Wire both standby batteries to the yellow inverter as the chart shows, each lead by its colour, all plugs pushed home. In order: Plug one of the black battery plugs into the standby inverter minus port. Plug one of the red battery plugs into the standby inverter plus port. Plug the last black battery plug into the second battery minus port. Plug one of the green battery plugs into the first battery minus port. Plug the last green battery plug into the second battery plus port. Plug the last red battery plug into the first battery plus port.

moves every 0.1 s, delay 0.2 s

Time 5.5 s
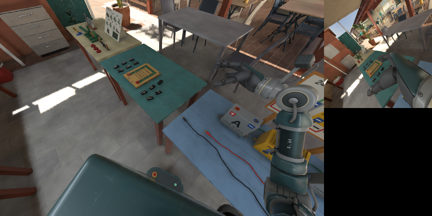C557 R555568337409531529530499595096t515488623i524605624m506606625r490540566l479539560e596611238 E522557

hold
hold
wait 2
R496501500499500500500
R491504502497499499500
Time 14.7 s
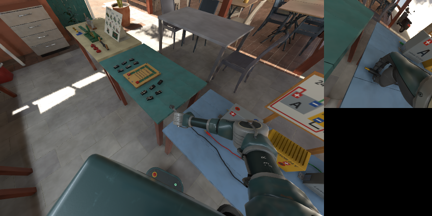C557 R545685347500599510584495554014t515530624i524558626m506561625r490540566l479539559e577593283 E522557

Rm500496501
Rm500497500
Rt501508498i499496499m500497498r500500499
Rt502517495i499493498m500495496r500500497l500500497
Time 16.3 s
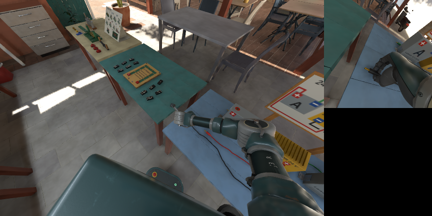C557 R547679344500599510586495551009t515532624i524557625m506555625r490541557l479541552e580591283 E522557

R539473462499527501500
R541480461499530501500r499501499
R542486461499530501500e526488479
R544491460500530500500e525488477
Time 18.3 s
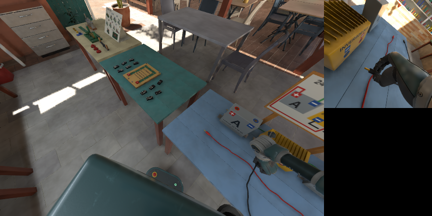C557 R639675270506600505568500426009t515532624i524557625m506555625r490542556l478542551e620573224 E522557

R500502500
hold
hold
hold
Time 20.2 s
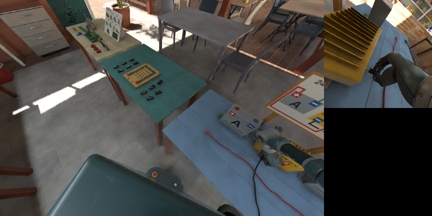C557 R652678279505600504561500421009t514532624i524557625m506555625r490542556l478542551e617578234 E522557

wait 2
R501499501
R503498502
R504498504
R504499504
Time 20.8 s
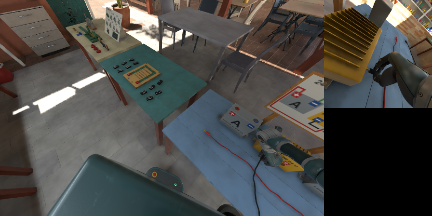C557 R652678279506600504561500421009t514532624i524557625m506555625r490542556l478542551e617578234 E522557

R503499503
R502499503t503518494i498490496r500501500l500500499
hold
hold
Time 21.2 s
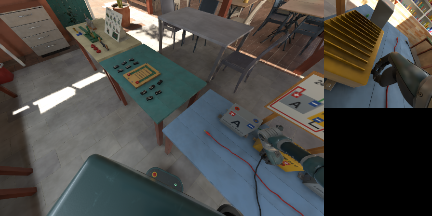C557 R655677280505600504561500421009t514532624i524557625m506555625r490542556l478542551e617579236 E522557

hold
R502499503t504523492i498488495m499490494
R505498505t504524491i498487495m499489494
R506497507t505524491
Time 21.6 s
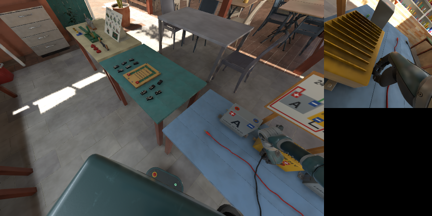C557 R655677281505600504561500421009t514532624i523557625m506555625r490543556l478542551e617579237 E522557

R506498508
R506498510
R507497512501500499500
R508497512
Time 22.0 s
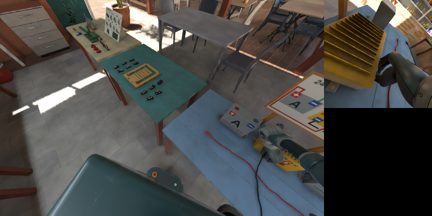C556 R657677283505600503561499420008t512532624i524556625m506555625r490543556l478542551e616580239 E522557

R508497512t506524491i497489496
R506498509
hold
hold
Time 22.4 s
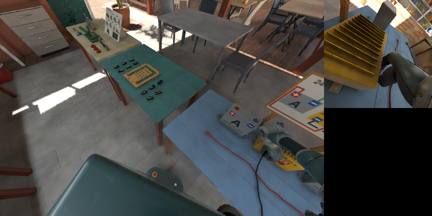C556 R659677285505600502560499420008t511533624i524556625m505556625r490543556l478542551e616581242 E522557

R500497504t503513496i499494498m500494497
R496497500t501500500i501500500m500499500
R496497500t500499500i500501500m500501500
R497496501t499498500i500501500m500501500
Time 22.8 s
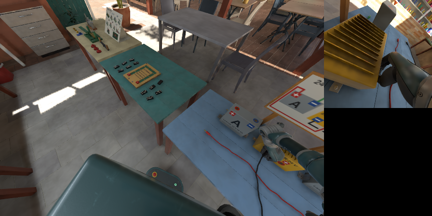C556 R658677284505600503560499420009t512533624i523557626m505556625r490543556l478542551e616581241 E522557

R497490500501500500500t499498500i499501499m500502499
R496483499502502500500t499497500i499501499m500502499
R493472494505507499500t501492500i500509499m500510499r500498503l501499503
R490462490509512498500t503488500i500515500m501515500r500499503l500499503
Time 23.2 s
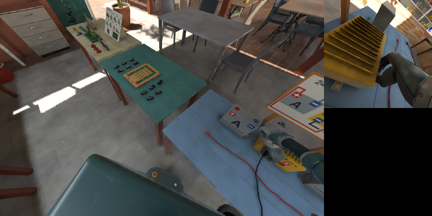C557 R657675284506600504560500420013t511530624i523559625m505559625r490543556l478542551e616579238 E522557

R486460486513516497500i501514500m501514500r500498506l501498506
R483463485516519497500r500500504l500499503
R482468484517521496500t501498500
R482470484517521495500r500500502l500500502
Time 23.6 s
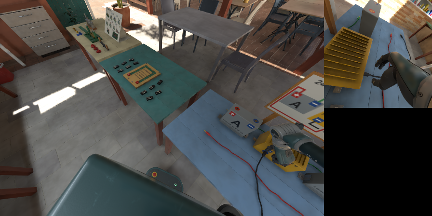C557 R653660280511598518544511411039t514519624i523574625m506574625r490541561l478540555e620570227 E522557

R481472483516520494500r500500502
R479473482516519492500r500500502
R476472480516519491500r500500502l501500502
R475470479515518491500
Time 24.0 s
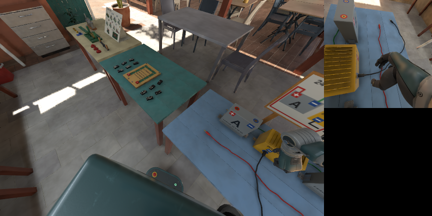C557 R646647274527590535518531407042t514518624i524575625m506575625r490541564l478539557e621562210 E522557

R476472480511514493500r500499501
R478476482507509495500r500499501
R483482487504505497500
R489488491
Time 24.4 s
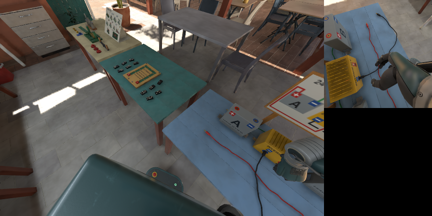C556 R637635266546578543502547412042t514518624i524575625m506575625r490541565l479539559e619556197 E522557

R494494495
R497498498500501500500
hold
hold
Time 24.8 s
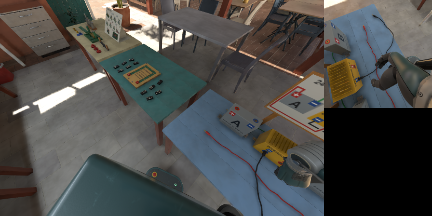C556 R633630263549576543500549413042t514518624i524575625m506575625r490540566l479539559e618553192 E522557

hold
B501497498
B502492493
B503485488
B503479483
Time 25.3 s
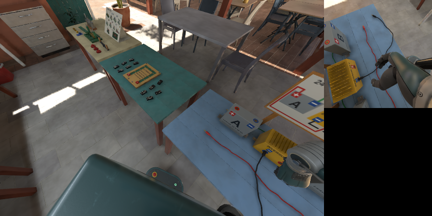C556 R633630263549576543500549413042t514518624i524575625m506575625r490540566l479539559e618553192 E522557

B504473478
B505468474
B507463471
B507460468
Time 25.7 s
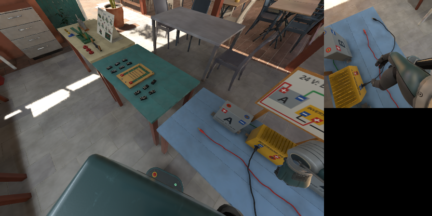C557 R634630262549576543499549413042t514518624i524575625m506575625r490540566l479539559e618553192 E522557

B507457465
B507454463
B508452461
B508451460
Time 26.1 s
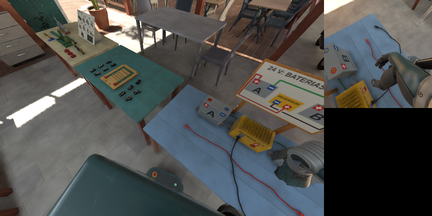C557 R634631262549576543499549413042t514518624i524575625m506575625r490540566l479539559e618553192 E522557

B508451460
B508452461
R498499500 B507454462
B507456464
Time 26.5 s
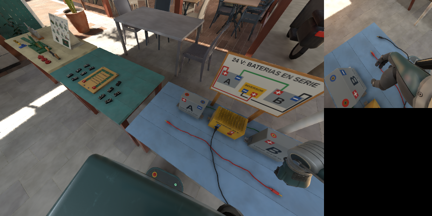C557 R633631262549576543499549413042t514518624i524575625m506575625r490540566l479539559e618553192 E522557

B507458467
B506462469
B505466472
B505471476
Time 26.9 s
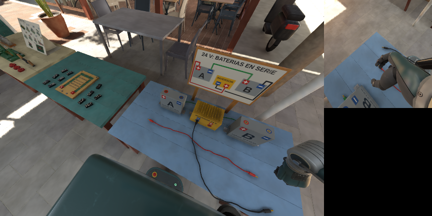C556 R633630263549576543500549413042t514518624i524575625m506575625r490540566l479539559e618553192 E522557

B505477481
B504483486
B502488491
B501494495
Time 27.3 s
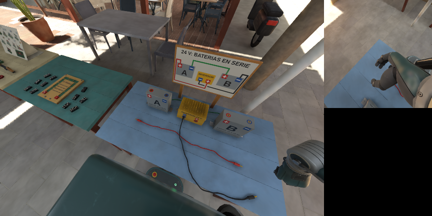C556 R633631263549576543499550413042t514518624i524575625m506575625r490540566l479539559e617553193 E522557

hold
hold
hold
hold
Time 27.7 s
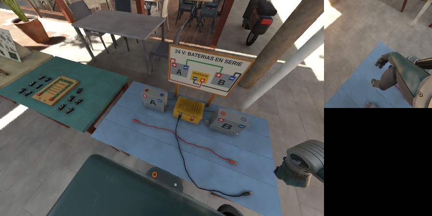C556 R633630263549576543500550413042t514518624i524575625m506575625r490540566l479539559e617553192 E522557

hold
hold
hold
hold
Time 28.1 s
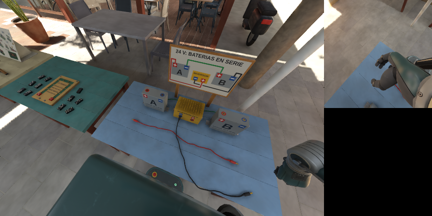C556 R633630263549576543500549413042t514518624i524575625m506575625r490540566l479539559e618553192 E522557

R493508502499501500500
R487518506498502502500
R480529511494505506500
R476536513489508509500
